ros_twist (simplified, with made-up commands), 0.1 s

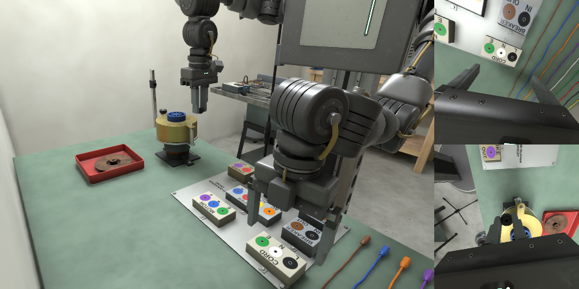R 424 -261 1043, 0 0 -100, 100 4 0, 23. L 640 153 960, 0 0 -100, 0 100 0, 110. Base. Camera 956 278 1253, -69 -60 -40, -67 74 3

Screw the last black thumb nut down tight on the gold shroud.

right_twist: {linear: {x: 0.114, y: 0.014, z: -0.012}, angular: {x: -0.07, y: -0.05, z: 1.69}}
right_gripper: {position: 0.000}
left_twist: {linear: {x: 0.000, y: 0.000, z: 0.000}, angular: {x: 0.00, y: 0.00, z: 0.00}}
left_gripper: {position: 0.110}
cmd_vel: {linear: {x: 0.000, y: 0.000}, angular: {z: 0.00}}
